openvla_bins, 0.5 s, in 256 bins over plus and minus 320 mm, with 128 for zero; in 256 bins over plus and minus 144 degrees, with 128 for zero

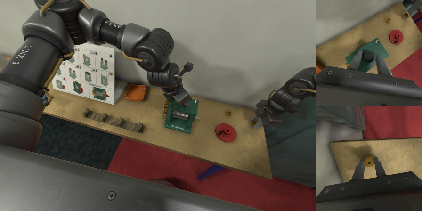R 488 87 675, 0 58 82, -11 81 -57, 28. L 109 -24 565, 45 31 84, 48 71 -52, 41. Base. Head 12 54. Camera 1484, 0 -58 -81

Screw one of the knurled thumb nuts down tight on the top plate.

99 108 107 128 122 120 0 100 117 120 128 128 128 94 128 128 128 128 128
